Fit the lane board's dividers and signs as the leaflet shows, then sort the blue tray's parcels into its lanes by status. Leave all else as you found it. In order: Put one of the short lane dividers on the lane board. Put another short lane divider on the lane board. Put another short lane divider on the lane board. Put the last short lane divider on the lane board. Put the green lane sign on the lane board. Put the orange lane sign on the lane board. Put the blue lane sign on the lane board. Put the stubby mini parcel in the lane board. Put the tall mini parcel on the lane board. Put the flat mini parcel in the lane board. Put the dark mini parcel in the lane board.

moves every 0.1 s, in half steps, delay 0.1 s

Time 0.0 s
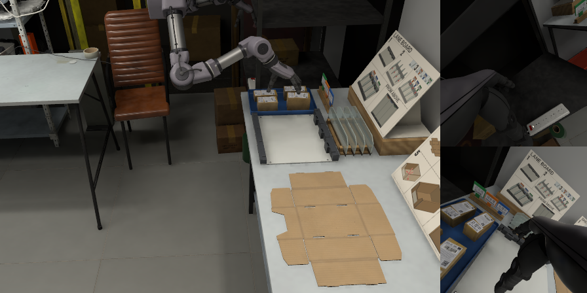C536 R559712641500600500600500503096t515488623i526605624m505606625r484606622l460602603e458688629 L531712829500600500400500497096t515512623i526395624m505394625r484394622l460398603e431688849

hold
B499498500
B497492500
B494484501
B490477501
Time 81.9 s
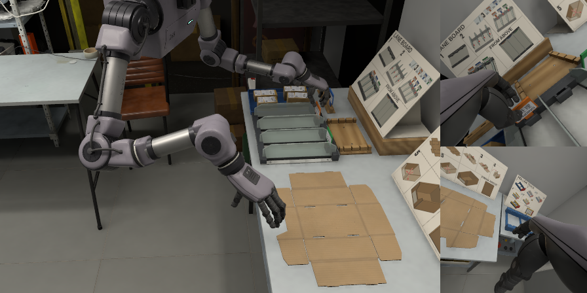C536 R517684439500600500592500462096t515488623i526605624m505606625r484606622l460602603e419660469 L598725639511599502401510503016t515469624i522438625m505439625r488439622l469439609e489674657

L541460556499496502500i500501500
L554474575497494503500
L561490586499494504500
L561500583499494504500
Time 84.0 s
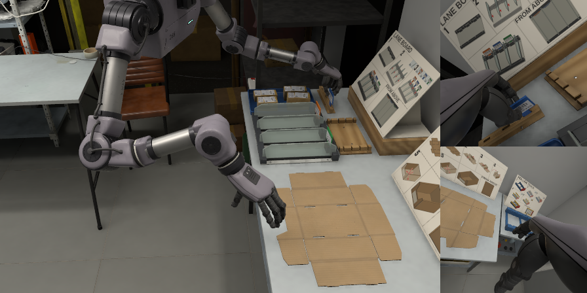C536 R517684439500600500592500462096t515488623i526605624m505606625r484606622l460602603e419661469 L617731666506600500400506496015t515468625i522439625m505438625r488438622l469438609e510666662

hold
L500500500
hold
Lt500498500i500502500m500502500r500503500l500501500
L500500500500502500500t500494500i500505500m500505500r501506500l501504500
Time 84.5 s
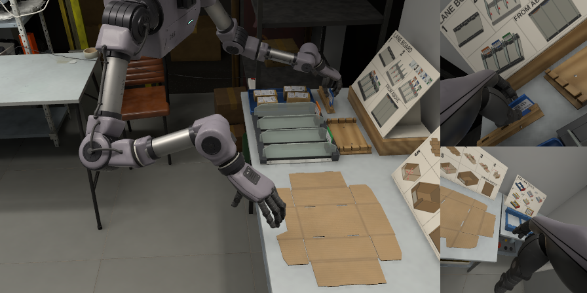C536 R517684439500600500592500462096t515488623i526605624m505606625r484606622l460602603e419661469 L617732666506600500400506496014t515468625i522439625m505439625r488438622l469438609e510666662

Lr501506499
L500498500500504500500t500495500i500505500m500505500r501506499l501505500
L500500500500506500500t500495500i500505500m500505500r501506500l501505500
L500500500500506500500t500495500i499505500m500505500l501505500
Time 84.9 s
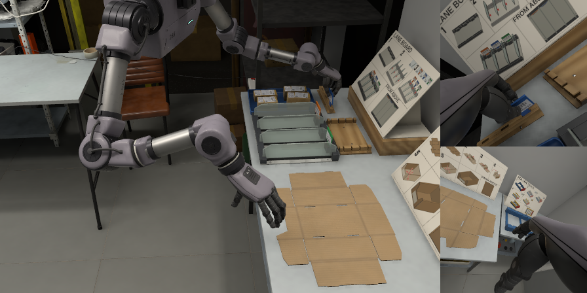C536 R517684439500600500592500462096t515488623i526605624m505606625r484606622l460602603e419660469 L617732666506600500400506499002t515462625i521445626m505445625r489446622l470444609e511665663

L499500502500506500500t501492497i500504498m500502499r500501500l501505500
L497500500500508500500t503475488i499512494m500505496r500504498l501504500
L497500500500508500500t506461477i498520489m500509494r501507497
L500492500t507459474i498524487m500512493
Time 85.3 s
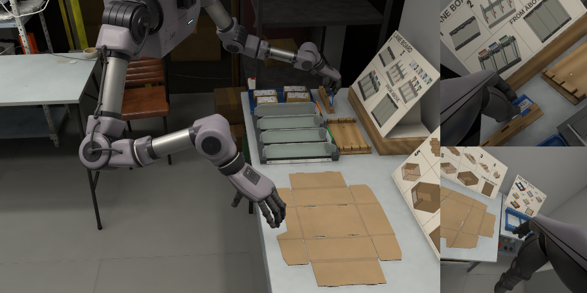C536 R517684439500600500592500462096t515488623i526605624m505606625r484606622l460602603e419661469 L616732666507600500400507505000t515459624i521445625m505446625r489447622l471449609e510665664

L500484500500502500500i498525487m500512494
L500468500t506461475r501507497
L497450500
L493430502
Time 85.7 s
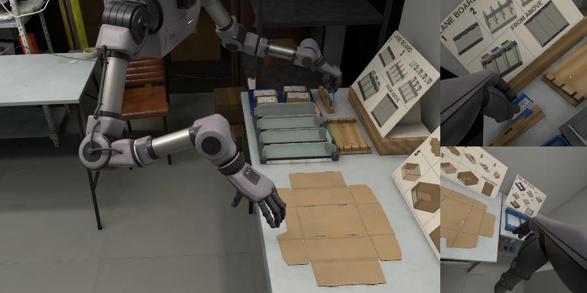C536 R517684439500600500592500462096t515488623i526605624m505606625r484606622l460602603e419660469 L616725666507600500400507506000t515458623i521445625m505446625r489448622l471449609e509663668

L489422501
L489428501
L490444499
L496470499
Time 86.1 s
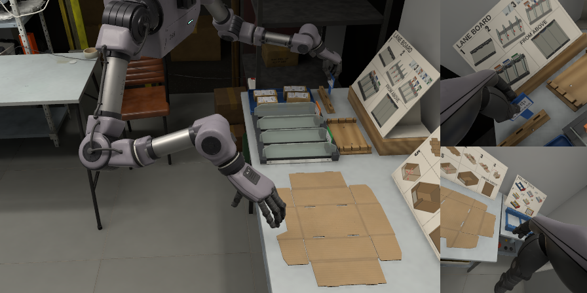C536 R517684439500600500592500462096t515488623i526605624m505606625r484606622l460602603e419660469 L614711666507600500400507506000t515458623i521445625m505446625r489448622l471449609e506658677

L498490499
hold
hold
L496498483
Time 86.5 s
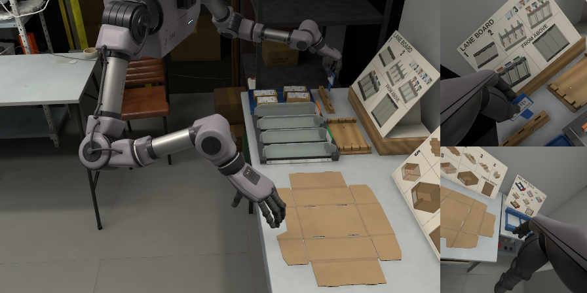C536 R517684439500600500592500462096t515488623i526605624m505606625r484606622l460602603e419660469 L614708666506600500400506506000t515458623i521445625m505446625r489448622l471449609e506656680

L490494463500502500500
L481492436t506462476m500511494r501507496
L473492414502502501500
L468496402503502500500
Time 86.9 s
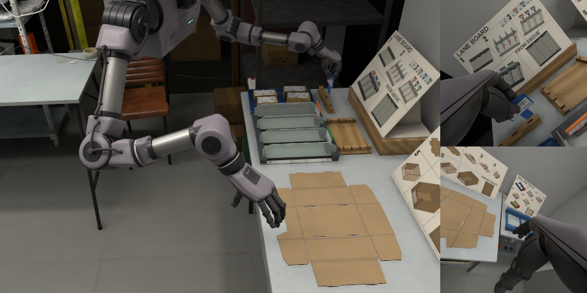C536 R517684440500600500592500462096t515488623i526605624m505606625r484606622l460602603e419661469 L610707653506600501400506507000t515458623i521445625m505447625r489449621l471449609e503661674

L469498398501502498500
L469500400501502498500
L471500402
L471500402502504501500
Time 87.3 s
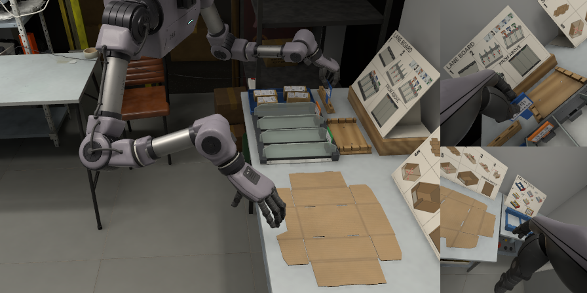C536 R517684439500600500592500462096t515488623i526605624m505606625r484606622l460602603e419661469 L603706631508600502401508508000t515458623i521445626m505447625r489449621l471449609e498673655

L472504403
L475522421500502500500
L483540446
L491556474
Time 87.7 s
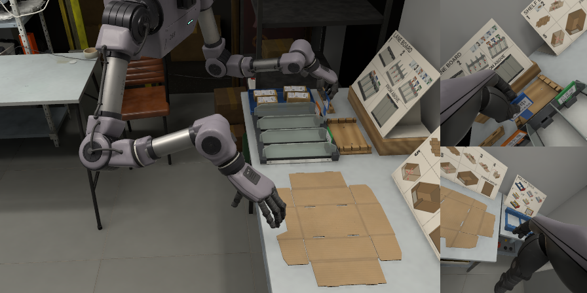C536 R517684439500600500592500462096t515488623i526605624m505606625r484606622l460602603e419661469 L597711614508600502401507510000t515458623i521445626m505447625r489449621l471449609e492679635

L499564492
L500554500
L499534502501500498500
L499518502t506462477i498526486r500506497
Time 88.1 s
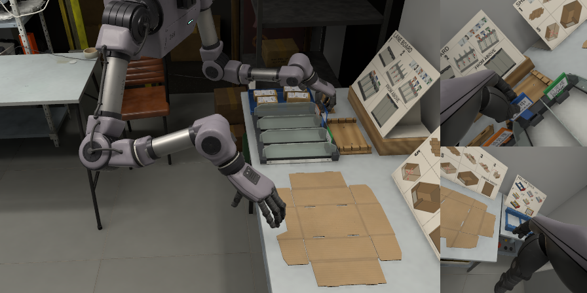C536 R517684439500600500592500462096t515488623i526605624m505606625r484606622l460602603e419661469 L597722613508600503401508510000t515458623i521445626m505447625r489449621l471449609e491680633

hold
hold
hold
hold
L500502500497502500500
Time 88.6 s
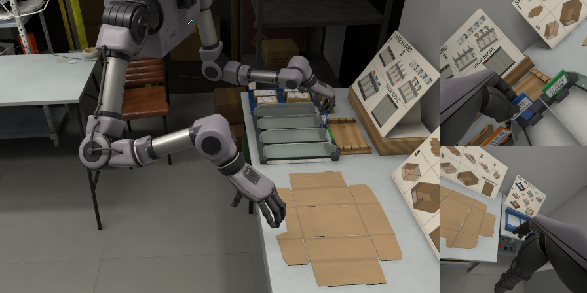C536 R517684439500600500592500462096t515488623i526605624m505606625r484606622l460602603e419661469 L597723613508600503401508510000t515458623i521445625m505447625r489449621l471449609e490680633

hold
L502504501494504500500
L501506498494504500500
L500508500
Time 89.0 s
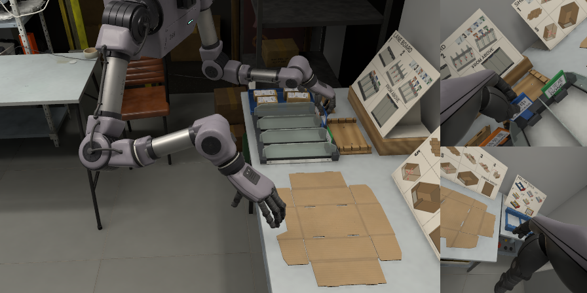C536 R517684439500600500592500462096t515488623i526605624m505606625r484606622l460602603e419660469 L597724612508600499401508513000t515458623i521445625m505447625r489449621l471449609e491679635

L500510500
L500510500
L500510500
L500512500
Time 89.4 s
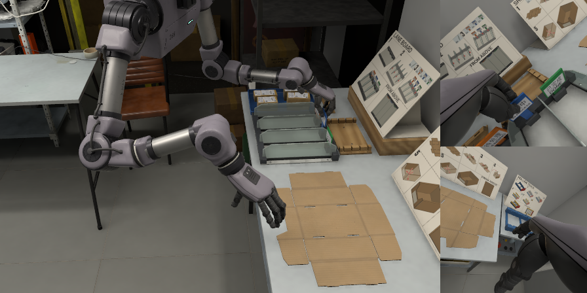C536 R517684439500600500592500462096t515488623i526605624m505606625r484606622l460602603e419661469 L597726613508600499401508513000t515458623i521445625m505447625r489449621l471449609e491680635

L500512500
L501510498
L501510498
L502510501
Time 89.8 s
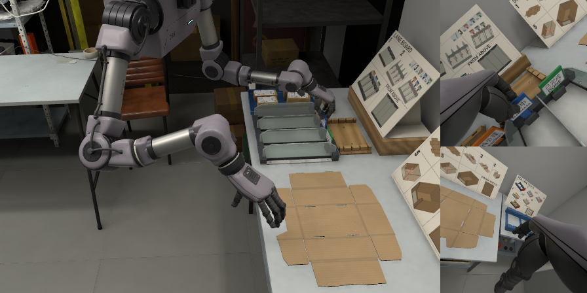C536 R517684439500600500592500462096t515488623i526605624m505606625r484606622l460602603e419661469 L598729612508600499401508513000t515458623i521445625m505447625r489449621l471449609e491680634

L502510501
L500510500
L500510500t506463478i498527486
L500510500
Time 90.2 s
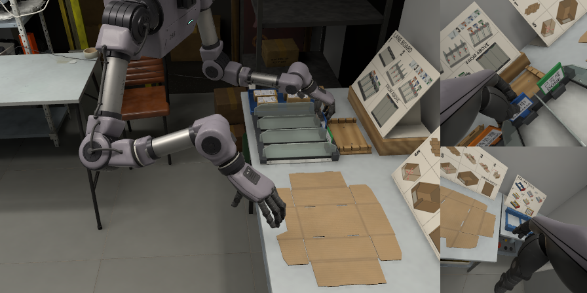C536 R517684439500600500592500462096t515488623i526605624m505606625r484606622l460602603e419661469 L598731612508600499401508513000t515458623i521445625m505447625r489449621l471449609e491680634

L500510500
L500510500
L500508500
L500500500
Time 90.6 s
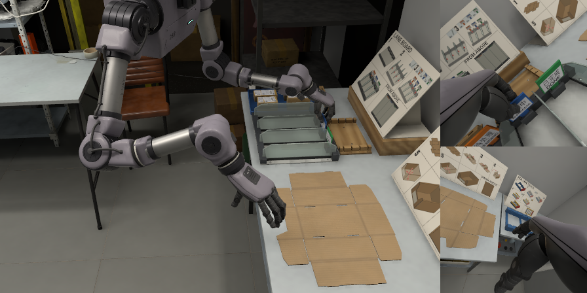C536 R517684439500600500592500462096t515488623i526605624m505606625r484606622l460602603e419660469 L598732612508600499401508513000t515458623i521445626m505447625r489449621l471449609e491680634

hold
hold
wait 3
Lt505465480i498526486m500510495
L497500500t502482493i499513495m500505498r500503499
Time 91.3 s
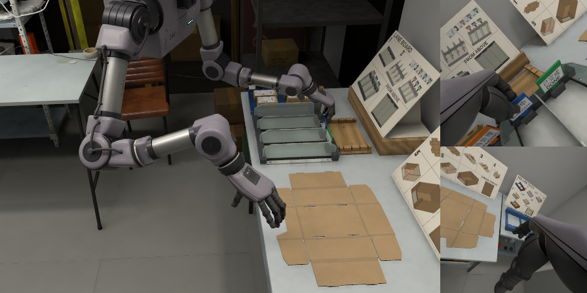C536 R517684439500600500592500462096t515488623i526605624m505606625r484606622l460602603e419661469 L598732612508600499401508513000t515458623i521445626m505447625r489449621l471449609e491680634

L497500500498498499500t500501500i500500501m500501500r500499500
L500500500498496499500i500499500m500499500l500499500
L500502500500494500500r500499500
L500500500500492500500t500499499i500499499m500499499r500499500l500498500
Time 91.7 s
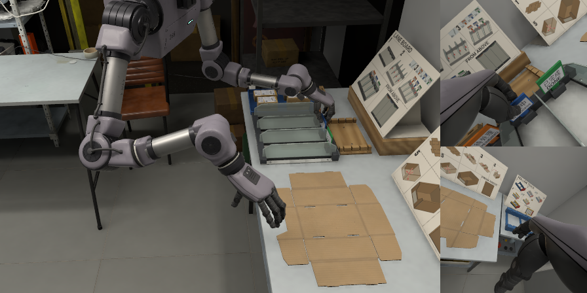C536 R517684439500600500592500462096t515488623i526605624m505606625r484606622l460602603e419661469 L598732612508600498401508510002t515461624i521443626m505445625r489447621l471449609e491680633

L500500500500492500500t500500499i500499500m500498500r500498500l499498500
L500498500500492500500t500505500i501495500m500494500r499494500l499495500
L501492498502490501500t500510500i501492499m500491500r499491500l497487500
L501474498500490506500t500513501i501490499m500489500r499488500l497485500
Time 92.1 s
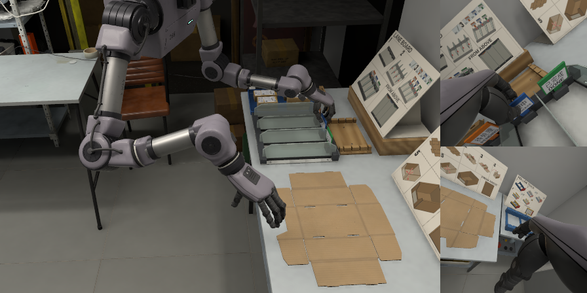C536 R517684439500600500592500462096t515488623i526605624m505606625r484606622l460602603e419661469 L598731613508600499400508503012t515465624i522439626m505439625r488441621l470442609e490680632

L501456498499492507500t500512501i501490500m500489501r499487500
L502450501499492510500t500511501i501490501m500489501r499489500l498488500
L502456501501494511500t500511500i501490500m500489500r499488500l498488500
L501472498t500511500i501490500m500489500r499488500l497488500
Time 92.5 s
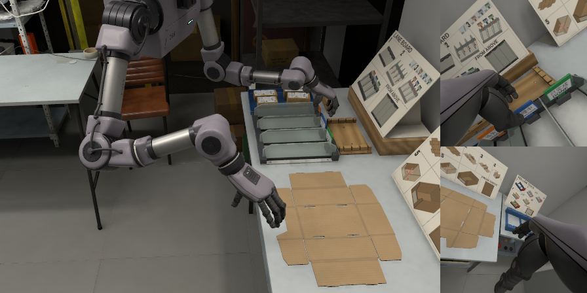C536 R517684439500600500592500462096t515488623i526605624m505606625r484606622l460602603e419661469 L598722613501600499400501497040t515480625i523425626m505425625r487426621l466425610e493679631

Lt500512500i501489500m500489500r499488500l498490500
Lt500512500i501489500m500489500r499489500l498491500
Lt500511500i501489500m500489500r499490500l498492499
Lt500511500i501490500m500490500r499490500l498492498
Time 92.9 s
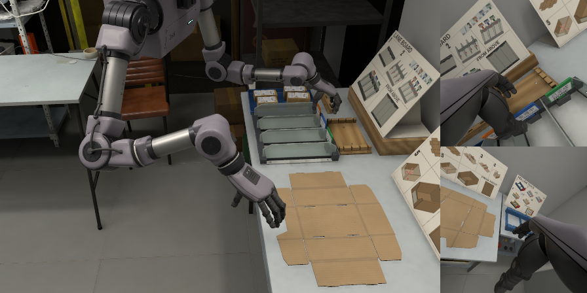C536 R517684439500600500592500462096t515488623i526605624m505606625r484606622l460602603e419661469 L598720612501600500400501497069t515495625i524411626m505411625r485411622l463411609e494679631

Lt500511500i501490500m500490500r499490500l498491497 B494500495
Lt500511499i501493500m500490500r499491500l498492496 B481500486
Lt500510498i501493499m500490499r499492500l498492496 B467499475
Li501493499m500493500r499493500 B455499466
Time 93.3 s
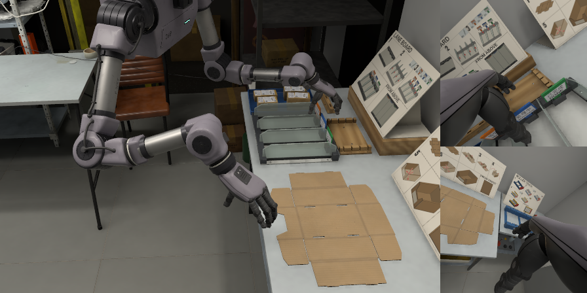C536 R504684439500600500591500458096t515488623i526605624m505606625r484606622l460602603e407661473 L592720609501600500400501501095t515509624i525400625m505397625r484399622l461403606e489679631

L496502502 B447500460
Lr500497500 B442500456
Lr500499500 B440500455
B442501456
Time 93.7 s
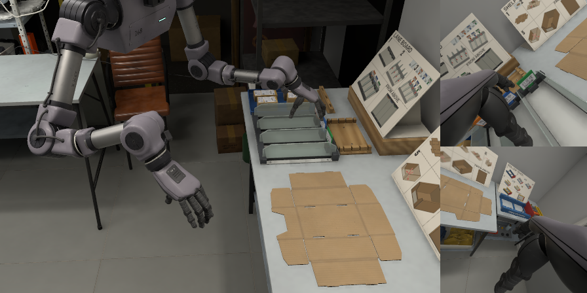C536 R462684443500600500585500447096t515488623i526605624m505606625r484606622l460602603e371660489 L572721600500600500401500514096t515512623i526394624m505394626r484394622l460398603e473679636

B448501461
B459500468
B469500476
B484500487
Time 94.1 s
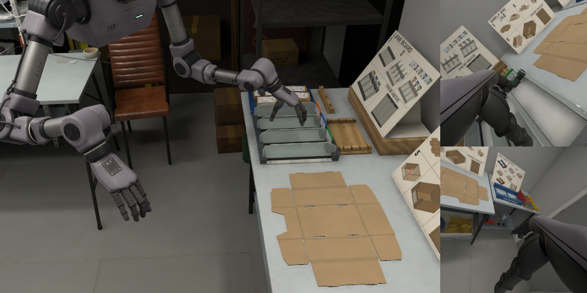C536 R430684450500600500579500438096t515488623i526605624m505606625r484606622l460602603e344660506 L555721595500600500403500524096t515512623i526394624m505394626r484394622l460398603e461679641

hold
hold
hold
hold
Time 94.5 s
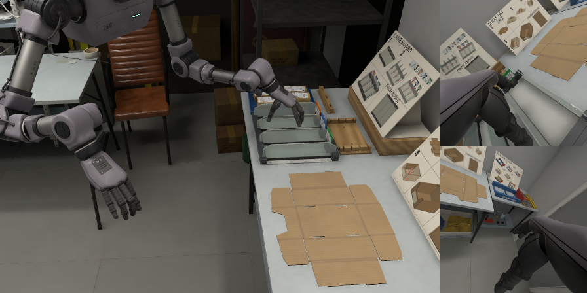C536 R429684451500600500578500438096t515488623i526605624m505606625r484606622l460602603e343660507 L555720594501600499403501525096t515512623i526394624m505394626r484394622l460398603e461679641

hold
hold
hold
L498494509
L497488521500498500500
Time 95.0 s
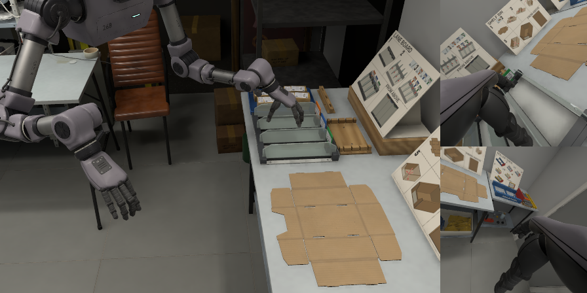C536 R429684451500600500578500438096t515488623i526605624m505606625r484606622l460602603e343661507 L555720595500600499403501525096t515512623i526394624m505394626r484394622l460398603e460679642

L495492549500494500500
L492498574500490500500
L489506593500490500500
L490512599500490500500
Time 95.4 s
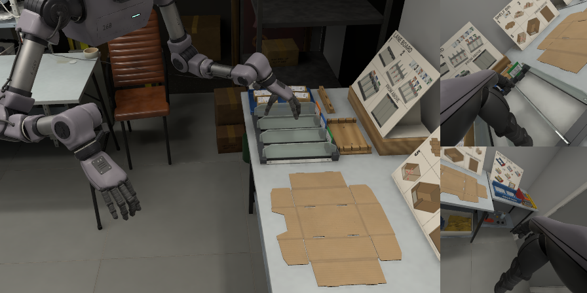C536 R429684451500600500578500438096t515488623i526605624m505606625r484606622l460602603e343660507 L553719610501600500402501519096t515512623i526394624m505394626r484394622l460398603e459678657

L488514600500488500500
L488514600500488500500
L488516603502488501500
L488514603502488501500
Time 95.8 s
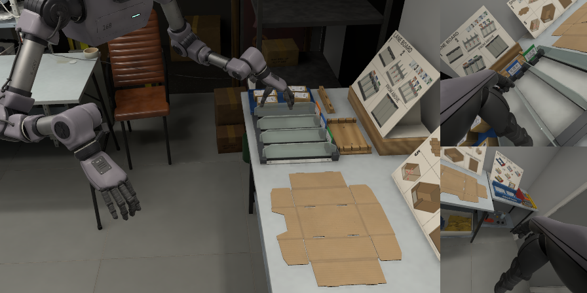C536 R429684451500600500578500438096t515488623i526605624m505606625r484606622l460602603e343660506 L550723632500600500401500510096t515512623i526394624m505394626r484394622l460398603e458669681

L488514603500488500500
L488514600500488500500
L488518600500488500500
L489520596500488500500
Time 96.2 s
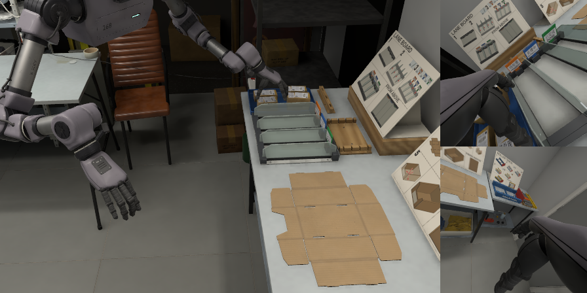C536 R429684451500600500578500438096t515488623i526605624m505606625r484606622l460602603e343660506 L548726655500600500400500501096t515512623i526394624m505394626r484394622l460398603e459653702

L491522576500490500500
L493522557500494500500
L497514531
L499506510
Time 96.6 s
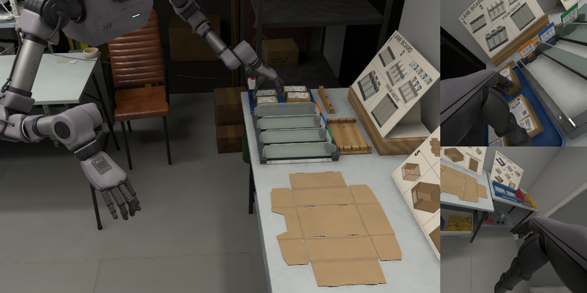C536 R429684451500600500578500438096t515488623i526605624m505606625r484606622l460602603e343660507 L546730668500600500400500496096t515512623i526394624m505394626r484394622l460398603e460646708

L499502502
hold
hold
hold
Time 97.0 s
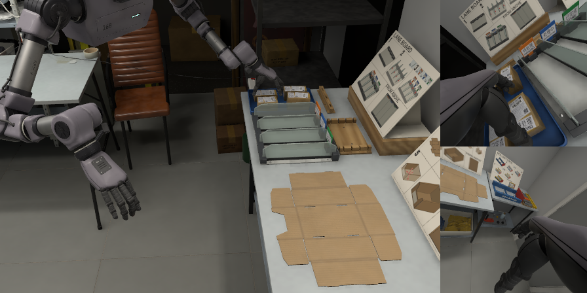C536 R429684451500600500578500438096t515488623i526605624m505606625r484606622l460602603e343661507 L546730668500600500400500496096t515512623i526394624m505394626r484394622l460398603e460646708

hold
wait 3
L503512500500498500500
L503526500
L501538498
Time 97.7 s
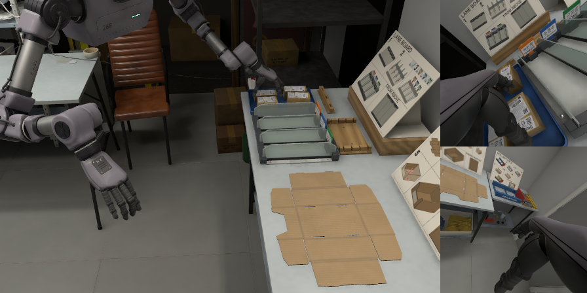C536 R429684451500600500578500438096t515488623i526605624m505606625r484606622l460602603e343661507 L547733668500600500400500495096t515512623i526394624m505394626r484394622l460398603e459649706

L500542500
L500536500
L500524500
L500512500
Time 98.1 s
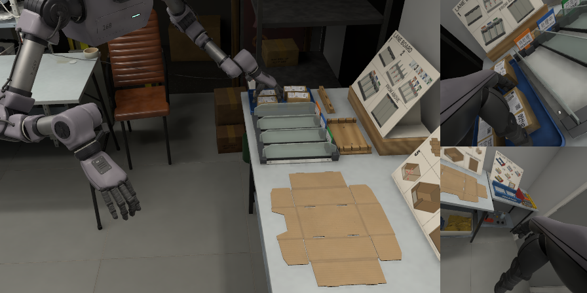C536 R429684451500600500578500438096t515488623i526605624m505606625r484606622l460602603e343661507 L547741668500600500400500495096t515512623i526394624m505394626r484394622l460398603e456656700

hold
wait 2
Lt500491502i499506501m500504500r500504500l501502501
Lt500490502i499508501m500505500r500505500l501504502
Lt500491501i499507501r500505500l501504502
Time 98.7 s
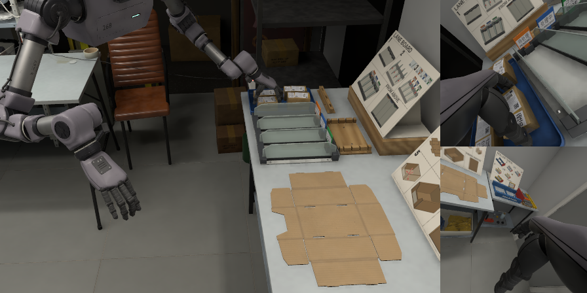C536 R429684451500600500578500438096t515488623i526605624m505606625r484606622l460602603e343661507 L547741668500600500400500495092t515506624i525400625m505397626r484397622l461402605e456657699

Lt500497500m500504500r500505500l501504502
Lt500501500i500499500m500504500r500505500l501505502
Lm500504500r500505500l501505502
Lm500504500r500500501
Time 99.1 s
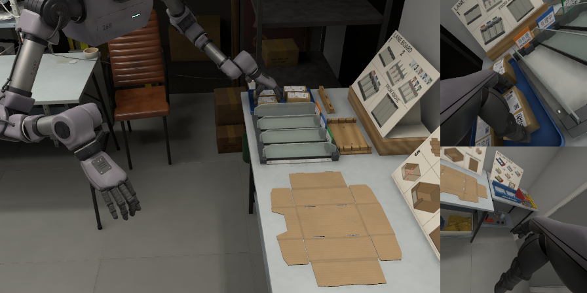C536 R429684451500600500578500438096t515488623i526605624m505606625r484606622l460602603e343661507 L547741668500600500400500495090t515506624i525400625m505402626r485402621l463408608e456657699

Lm500504500r500499500l501503501
Lt500497501i500501501m500499500r500501500l500498499
Lt500487502i500506501m500502500r500501500
Lt500478502i499511502m500505500r500502500
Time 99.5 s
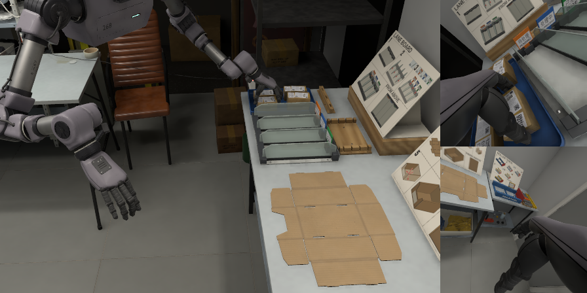C536 R429684451500600500578500438096t515488623i526605624m505606625r484606622l460602603e343661507 L547741668500600500400500495090t515506624i525400626m505402626r485402622l463409608e456657699

Lt501472501i499514501m500508500r500504500
Lt501475501
Lm500509500r500506501
L500496500
L500490500
